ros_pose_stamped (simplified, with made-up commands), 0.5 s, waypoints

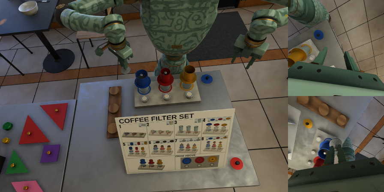R 373 -257 218, 0 -1 -100, -68 -73 0, 12. L 360 265 204, -1 0 -100, 54 84 -1, 54. Base. Camera 912 -77 838, -51 -11 -85, -6 99 -9
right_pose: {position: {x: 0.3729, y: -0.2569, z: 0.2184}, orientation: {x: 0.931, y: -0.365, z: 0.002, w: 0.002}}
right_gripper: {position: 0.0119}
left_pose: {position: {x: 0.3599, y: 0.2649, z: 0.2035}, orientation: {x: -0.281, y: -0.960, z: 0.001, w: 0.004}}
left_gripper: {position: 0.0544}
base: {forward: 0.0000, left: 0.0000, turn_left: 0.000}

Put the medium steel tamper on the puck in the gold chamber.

right_pose: {position: {x: 0.3673, y: -0.0645, z: 0.2524}, orientation: {x: 0.931, y: -0.365, z: -0.001, w: -0.001}}
right_gripper: {position: 0.0070}
left_pose: {position: {x: 0.3600, y: 0.2652, z: 0.2033}, orientation: {x: -0.281, y: -0.960, z: 0.002, w: 0.004}}
base: {forward: 0.0000, left: 0.0001, turn_left: 0.000}
